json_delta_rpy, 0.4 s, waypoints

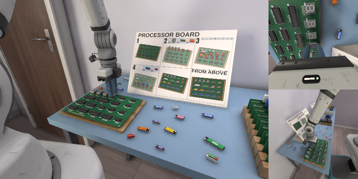R 521 -1 40, 0 0 -100, 97 -25 0, 24. Base. Camera -12 -221 324, 88 20 -44, 19 -98 -6

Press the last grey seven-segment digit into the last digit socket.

{"arm": {"position": {"x": 0.1, "y": -0.4, "z": -19.0}, "rotation": {"roll": 0.2, "pitch": 0.2, "yaw": 0.0}, "grip": 0.00}}
